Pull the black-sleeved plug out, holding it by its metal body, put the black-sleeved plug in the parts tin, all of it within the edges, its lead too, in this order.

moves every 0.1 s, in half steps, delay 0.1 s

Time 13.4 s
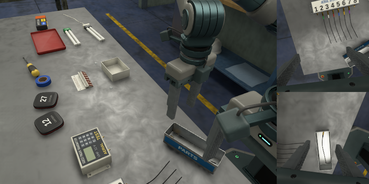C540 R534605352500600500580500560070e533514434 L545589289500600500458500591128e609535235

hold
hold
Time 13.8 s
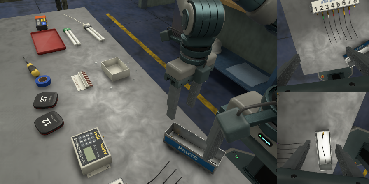C540 R534605352500600500580500560070e533514434 L545589289500600500458500591128e609535235

hold
hold
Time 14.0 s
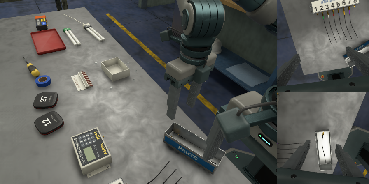C540 R534605352500600500580500560070e533514434 L545589289500600500458500591128e609535235

hold
hold
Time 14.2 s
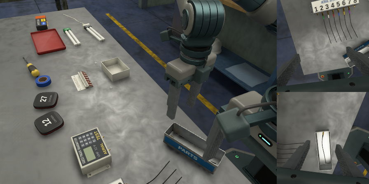C540 R534605352500600500580500560070e533514434 L545589289500600500458500591128e609535235

hold
hold
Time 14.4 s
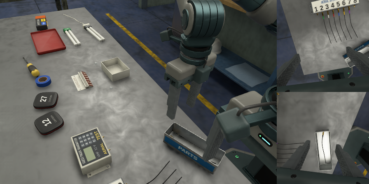C540 R534605352500600500580500560070e533514434 L545589289500600500458500591128e609535235

done
